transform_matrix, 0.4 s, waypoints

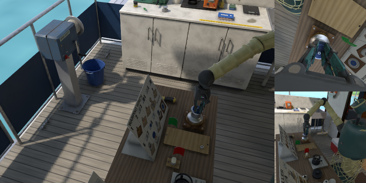R 609 -316 964, 0 0 -100, 98 18 0, 19. Camera 654 686 1960, 24 -70 -68, -95 -32 0
matrix: -0.177 0.984 0.003 0.609 0.984 0.177 0.002 -0.316 0.002 0.004 -1.000 0.964; gripper: 0.019

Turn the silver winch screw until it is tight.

matrix: -0.870 0.493 0.002 0.599 0.493 0.870 0.006 -0.323 0.001 0.006 -1.000 0.964
